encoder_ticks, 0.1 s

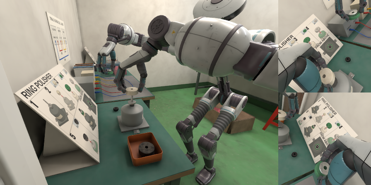R joints 151 72 -103 117 -92 61 -158, 699 -300 203, -1 0 -100, 90 44 -1, 43, tips 22 24 153, 34 88 155, 9 88 154. L joints 120 40 -71 117 70 -76 38, 699 -1 179, 0 0 -100, -79 62 0, 48, tips 22 -23 153, 30 -91 155, 6 -90 155. Torso joints 281. Camera 956 474 373, -49 -79 -37, -85 53 1
3761,2862,872,3377,1006,2740,247,43,22,24,153,34,88,155,9,88,154,3418,2503,1239,3376,2849,1184,2480,48,22,-23,153,30,-91,155,6,-90,155,281

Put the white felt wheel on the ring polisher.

3761,2862,872,3378,1006,2740,247,28,23,39,150,33,79,153,9,82,152,3402,2506,1231,3381,2831,1196,2482,33,23,-38,151,30,-81,153,6,-85,154,282
